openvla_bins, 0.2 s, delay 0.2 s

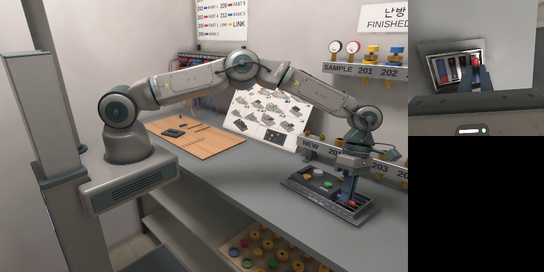R 400 171 714, -12 98 15, -81 0 -59, 12. Base. Camera 511, -5 -92 -40

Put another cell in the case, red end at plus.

127 131 129 129 130 127 23 128 128 128
